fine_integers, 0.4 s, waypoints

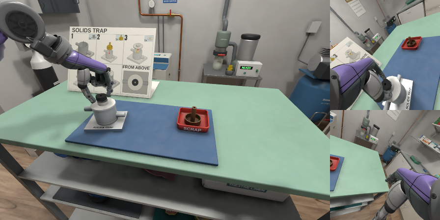R 388 -161 217, 0 0 -100, 91 -42 0, 96, tips 15 -12 123, 21 106 124, 4 106 125, -13 107 122. L 492 362 112, 0 0 -100, -94 34 0, 21, tips 15 -23 124, 15 -73 126, 7 -44 65, -9 -41 58. Head 22 34. Camera 205 34 325, 77 31 -56, 38 -93 0
38809,-16067,21673,26480,16885,23,9600,1494,-1202,12307,2111,10563,12425,395,10632,12533,-1255,10667,12163,49227,36182,11247,18019,-25733,-76,2055,1510,-2282,12420,1522,-7280,12588,677,-4393,6458,-946,-4105,5784,3854,5950

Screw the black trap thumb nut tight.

38826,-16097,21659,26481,16880,23,9600,1492,-1200,12307,2113,10562,12425,393,10631,12533,-1256,10666,12164,49366,36137,11282,27141,-15807,-82,2303,1512,-2074,12420,1521,-7361,12488,579,-4397,7353,-1040,-4003,6552,3861,5950
